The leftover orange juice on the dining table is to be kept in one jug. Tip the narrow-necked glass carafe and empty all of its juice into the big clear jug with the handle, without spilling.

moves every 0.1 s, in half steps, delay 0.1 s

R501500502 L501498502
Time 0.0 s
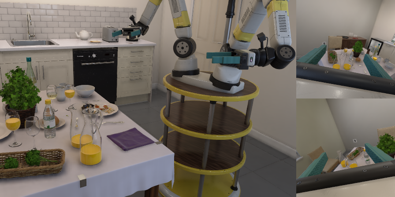C519 R466544654462507408409511539110e534466692 L561544514400507503504505600110e630476573

L491508501
L474526500499502498500
R501498502 L453544496500504496500
L435558494501504494500
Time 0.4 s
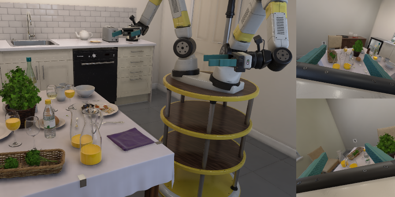C519 R466544654462507408409511539110e534466692 L557548514400508504505505600110e630477571

L428566493500504493500
L427568496500504493500
L427566496500504493500
L428566493500502493500
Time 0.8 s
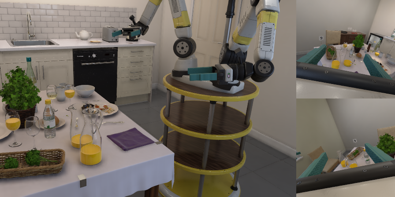C519 R466544654461507408409511539110e534466692 L539565512401513509509504599110e621486558

L428568493499502494500
L428568493499504494500
L426566494500504493500
L428566493500504493500
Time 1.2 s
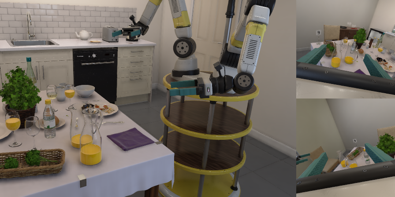C519 R466544654461507408409511539110e534466692 L525578510402517511512504599110e615493550

L429568495500504493500
L429568495500502493500
L428566493500502493500
L428566493500504493500
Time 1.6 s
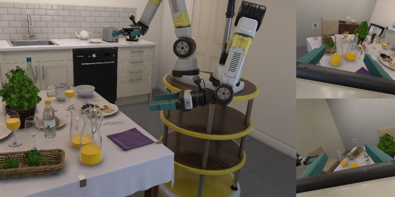C519 R466544654461507408409511539110e534466692 L508593509404522514516503599110e604505543

L428568493500504493500
L428568493499502494500
L428566493499502494500
L428566493500502493500
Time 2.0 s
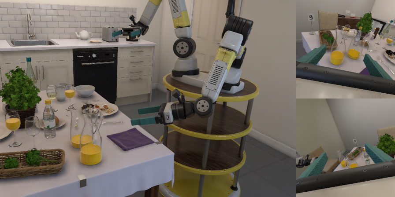C519 R466544654461507408409511539110e534466692 L489610507406528518520502598110e589523537

L428566493500504493500
L429568492499504494500
L434562492500502496500
L444552493500502496500
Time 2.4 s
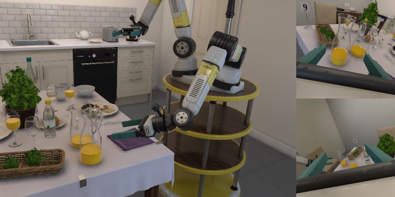C519 R466544654461507408409511539110e534466692 L475624506408532521523501597110e579535536

L459540495500500496500
L472526496501500497500
L485514498
L496504500
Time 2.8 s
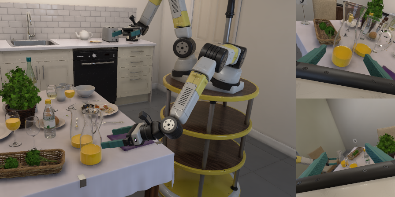C519 R466544654461507408409511539110e534466692 L466632504409534523524500597110e572548538

hold
hold
hold
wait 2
L504496502
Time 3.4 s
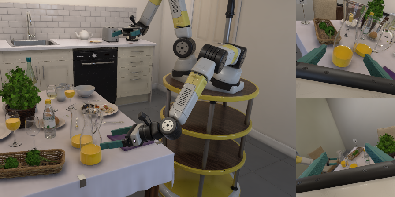C519 R466544654461507408409511539110e534466692 L466632504409534523524500597110e571549538

hold
hold
L498498501
L484506505
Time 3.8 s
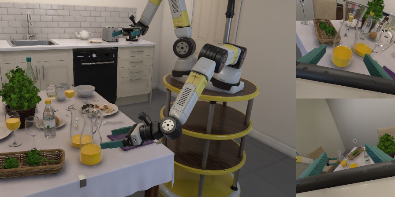C519 R466544654462507408409511539110e534466692 L466632505409534522524500597110e571549538

L468516508
L446528515499500498500
L432534516
L431534517
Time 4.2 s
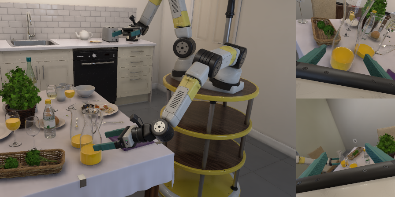C519 R466544654461507408409511539110e534466692 L455638507409535523524500597110e564558541

L441528515
L455522511
L468516508498498501460
L480508505498498501460
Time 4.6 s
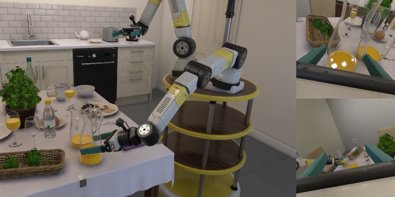C519 R466544654461507408409511539110e534466692 L444644510409535522524500597110e558571547

L489502505501500502460
hold
L502500503500500500460
L504500502500500500490
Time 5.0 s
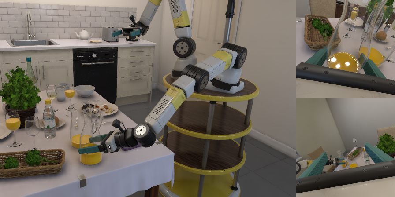C519 R466544654461507408409511539110e534466692 L442644510409534522524500597089e557574548

L504500502500500500490
L504500502500500500490
hold
hold
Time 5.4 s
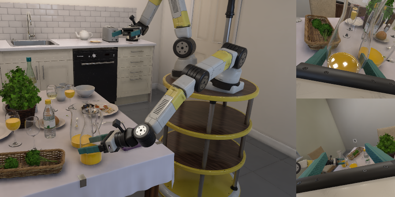C519 R466544654461507408409511539110e534466692 L442644510409534522524500597089e557573548

hold
L504480502
L503456501
L497424495492500503500e493428497
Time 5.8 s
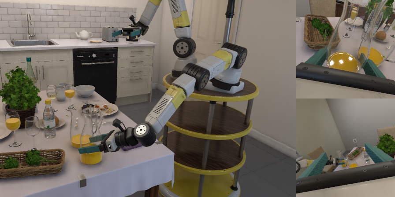C519 R466544654462507408409511539110e534466692 L442643510409535522524500597089e557572547

L493410493482500502500
L487422487473498503500
L484442482467498504500
L482458483465498505500
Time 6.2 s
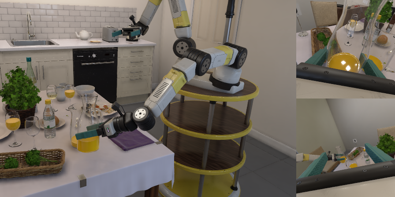C519 R466544654462507408409511539110e534466692 L439627508408536516523515596089e556555547

L481464481464498503500
L483470480464498503500
L483474480463498504500
L482478483464498506500
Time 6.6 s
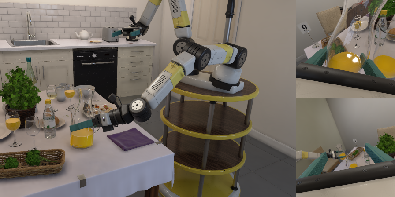C519 R466544654462507408409511539110e534466692 L435621503407536504521542588089e556549548

L482478483465498505500
L483480480464498503500
L481480481463498504500
L482484483463498504500
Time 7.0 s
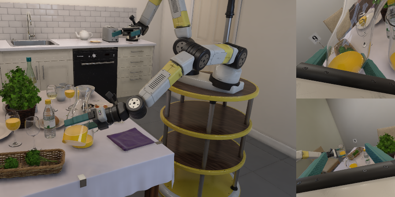C519 R466544654461507408409511539110e534466692 L430617499406533493518566573089e555549549

L484484482464496503500
L484482482463496504500
L483484485464498506500
L486488485467498504500
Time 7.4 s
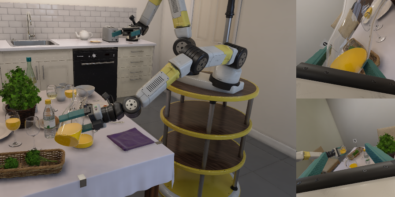C519 R466544654461507408409511539110e534466692 L425615494405526482514584552089e553552550

L488486489472498504500
L493488493480500503500
L497490495487500501500
L501492497491500501500
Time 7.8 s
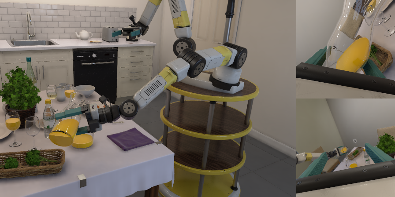C519 R466544654461507408409511539110e534466692 L422614492405520477512593535089e551558552

hold
hold
hold
hold
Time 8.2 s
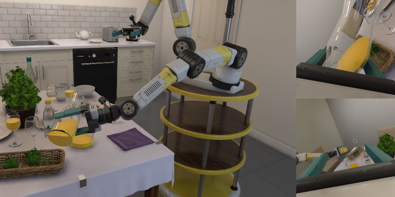C519 R466544654462507408409511539110e534466692 L422614492405520477511593534089e551558552

hold
hold
hold
L504490502498500501500
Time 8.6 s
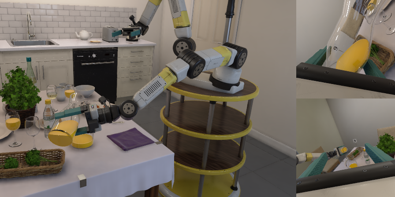C519 R466544654462507408409511539110e534466692 L422614492405520477511593534089e551558552

L502486503494500501500
L499484506489502502500
L498488508487504501500
L499490510487504501500
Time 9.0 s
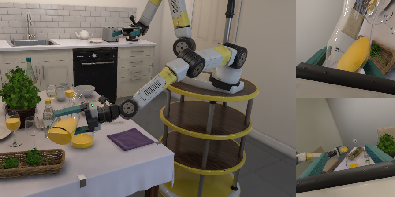C519 R466544654462507408409511539110e534466692 L421612492404518477511596527089e551558552

L498490513488502503500
L498490513489502502500
L498488508491504501500
L499484506491504501500
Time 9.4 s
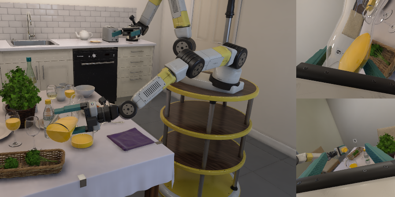C519 R466544654462507408409511539110e534466692 L420611494404515477511597520089e550558552

L500482504491502501500
L500482504491502501500
L502484503494502501500
L501488502494502501500
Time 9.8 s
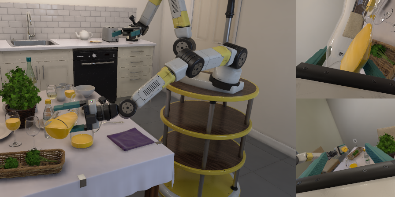C519 R466544654462507408409511539110e534466692 L419609495403513479511599513089e550558553

L503490501
L502490503497500502500
L504488502497500502500
L504490502
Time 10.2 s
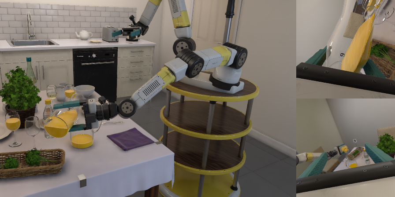C519 R466544654462507408409511539110e534466692 L418607495403511479510599509089e550558553

L503490501497502499500
L501490502496502500500
L502490503
L502490503498500501500
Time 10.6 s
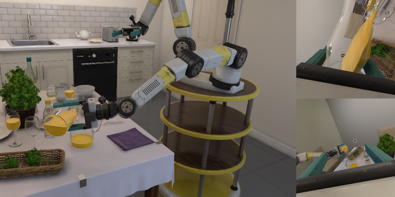C519 R466544654462507408409511539110e534466692 L418606495403511480510599507089e550558553

L502488503497500502500
L502490503496500500500
L504490502496502500500
L504488502e493506507
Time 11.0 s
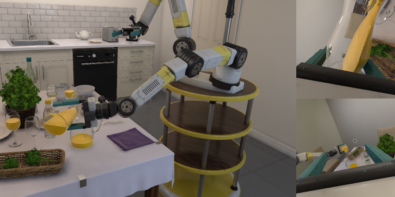C519 R466544654462507408409511539110e534466692 L418605495403510480509600504089e549558553

L504490502498500501500
L500490504496500500500
L502490503
L502490503497502502500
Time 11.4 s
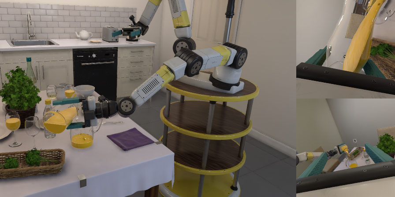C519 R466544654462507408409511539110e534466692 L417604495402509480509600502089e549557554

L502488503497502502500
L504490502496500500500
L502488503496500500500
L502490503
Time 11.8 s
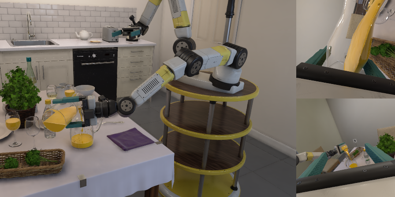C519 R466544654462507408409511539110e534466692 L417603496402508481508600498089e549557554

L502490503498502501500
L502490503496502500500
L502490503496502500500
L502488503497500502500
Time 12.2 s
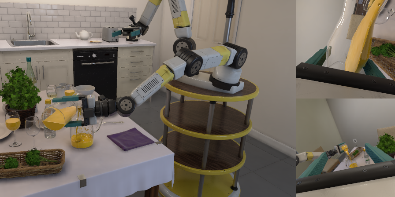C519 R466544654462507408409511539110e534466692 L417602496402507482508600496089e548557554

L504488502497500502500
L502488503496502500500
L502488503496502500500
L503488505496502500500
